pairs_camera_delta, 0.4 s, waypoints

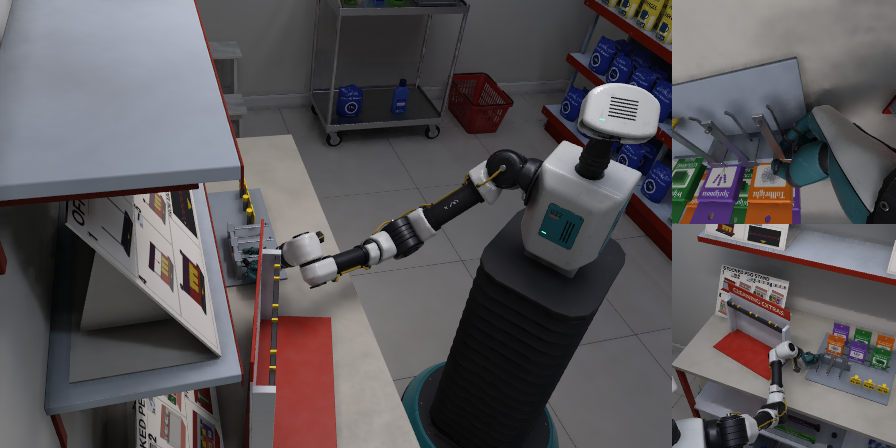R -239 89 1659, -84 -30 45, -8 89 44, 5, tips 15 32 124, 15 61 125, 6 44 74, -10 40 66, -22 39 59. Base. Camera 1226, 10 -76 -65

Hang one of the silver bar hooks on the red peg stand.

position x=+0 y=+0 z=+0 rotation rx=+0.2 ry=+0.5 rz=-0.5 grip=-5 thumb thumb_x=+0 thumb_y=+7 thumb_z=+0 index index_x=+0 index_y=-6 index_z=+0 middle middle_x=+0 middle_y=+0 middle_z=+0 ring ring_x=+0 ring_y=+0 ring_z=+0 little little_x=+1 little_y=+0 little_z=+1 | base forward=+0 left=+0 turn_left=+0.0
